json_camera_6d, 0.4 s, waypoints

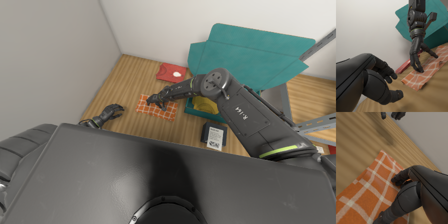R -91 -42 762, -2 40 92, -96 -27 10, 79, tips 13 -8 104, 17 84 105, 3 84 105, -11 83 103, -23 84 88. L -282 0 676, 47 -13 87, -46 81 37, 23, tips 13 -21 105, 18 -57 106, 3 -57 105, -11 -58 102, -24 -59 92. Base. Camera 1491, 0 -41 -91
{"right": {"position": [-0.091, -0.042, 0.762], "rotation": [-0.291, 0.874, -0.389, -0.957, -0.273, 0.101], "gripper": 0.079, "thumb": [0.013, -0.008, 0.104], "index": [0.017, 0.084, 0.105], "middle": [0.003, 0.084, 0.105], "ring": [-0.011, 0.083, 0.103], "little": [-0.023, 0.084, 0.088]}, "left": {"position": [-0.282, 0.000, 0.676], "rotation": [0.750, 0.578, -0.322, -0.462, 0.805, 0.371], "gripper": 0.023, "thumb": [0.013, -0.021, 0.105], "index": [0.018, -0.057, 0.106], "middle": [0.003, -0.057, 0.105], "ring": [-0.011, -0.058, 0.102], "little": [-0.024, -0.059, 0.092]}, "base": [0.000, 0.000, 0.000]}

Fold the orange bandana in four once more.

{"right": {"position": [-0.090, -0.041, 0.764], "rotation": [-0.290, 0.874, -0.391, -0.957, -0.273, 0.100], "gripper": 0.047, "thumb": [0.013, 0.017, 0.107], "index": [0.017, 0.072, 0.108], "middle": [0.004, 0.077, 0.106], "ring": [-0.011, 0.078, 0.103], "little": [-0.023, 0.080, 0.090]}, "left": {"position": [-0.282, 0.000, 0.676], "rotation": [0.750, 0.578, -0.322, -0.462, 0.806, 0.370], "gripper": 0.023, "thumb": [0.012, -0.021, 0.105], "index": [0.018, -0.057, 0.106], "middle": [0.003, -0.057, 0.105], "ring": [-0.011, -0.058, 0.102], "little": [-0.023, -0.058, 0.092]}, "base": [0.000, 0.000, 0.000]}
